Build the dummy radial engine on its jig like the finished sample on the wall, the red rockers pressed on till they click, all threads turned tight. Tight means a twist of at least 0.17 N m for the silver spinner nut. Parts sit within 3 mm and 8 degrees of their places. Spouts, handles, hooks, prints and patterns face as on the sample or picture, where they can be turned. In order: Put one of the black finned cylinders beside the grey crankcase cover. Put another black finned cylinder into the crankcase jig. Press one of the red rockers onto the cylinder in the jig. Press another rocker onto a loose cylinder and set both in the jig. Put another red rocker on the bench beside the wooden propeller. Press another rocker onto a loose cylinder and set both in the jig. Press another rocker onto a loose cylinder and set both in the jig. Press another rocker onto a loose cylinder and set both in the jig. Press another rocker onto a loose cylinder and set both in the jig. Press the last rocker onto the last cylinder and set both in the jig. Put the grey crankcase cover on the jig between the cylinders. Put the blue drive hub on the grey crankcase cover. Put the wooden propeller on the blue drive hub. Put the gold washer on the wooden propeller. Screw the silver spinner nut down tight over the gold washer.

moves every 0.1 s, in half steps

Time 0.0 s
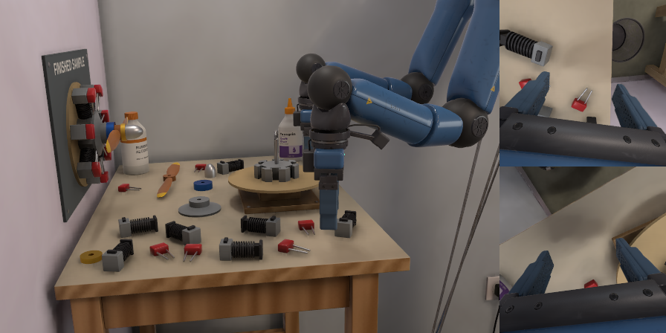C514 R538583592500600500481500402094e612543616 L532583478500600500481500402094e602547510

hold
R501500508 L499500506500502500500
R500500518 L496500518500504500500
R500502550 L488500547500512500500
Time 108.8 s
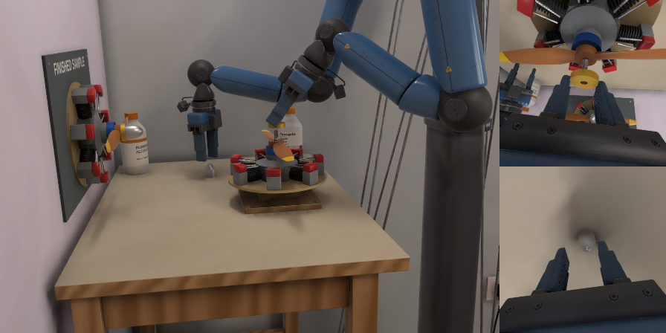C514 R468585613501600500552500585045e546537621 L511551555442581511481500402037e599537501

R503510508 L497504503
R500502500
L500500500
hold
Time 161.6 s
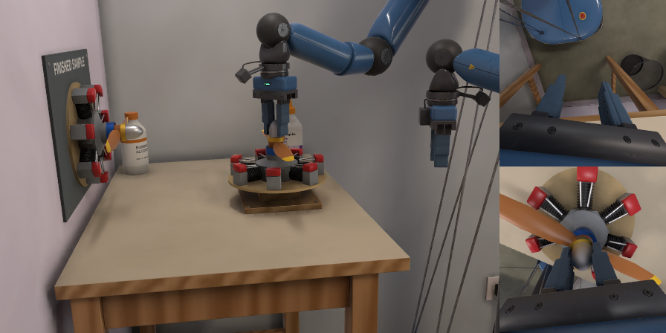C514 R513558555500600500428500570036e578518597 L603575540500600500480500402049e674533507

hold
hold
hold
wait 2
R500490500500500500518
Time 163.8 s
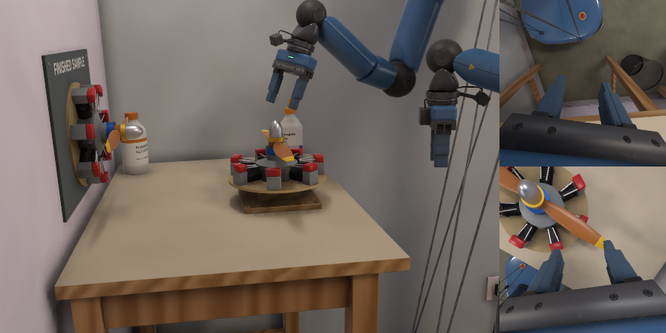C514 R518546586465593486425481563060e600535618 L603575540500600500480500402049e674533507

R502500501
hold
hold
hold
hold
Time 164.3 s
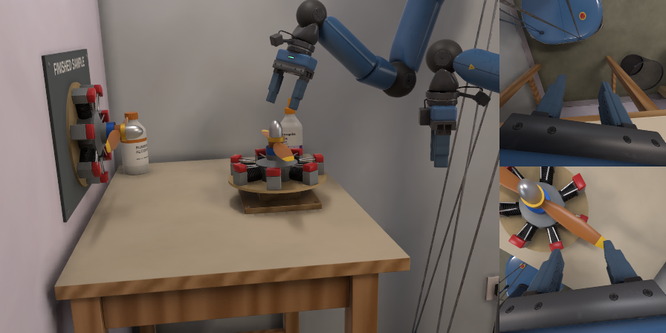C514 R518546586465593486425481563060e601535618 L603575540500600500480500402049e674533507

hold
hold
hold
hold
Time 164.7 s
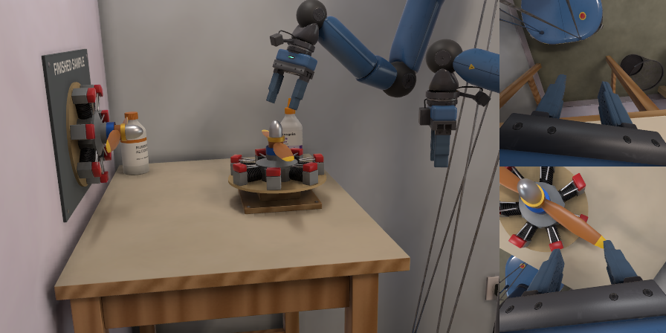C514 R518546586465593486425481563060e601535618 L603575540500600500480500402049e674533507

hold
hold
hold
hold
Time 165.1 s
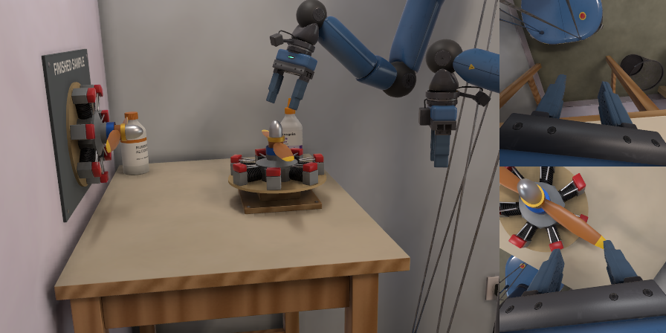C514 R518546586465593486425481563060e601535618 L603575540500600500480500402049e674533507

done
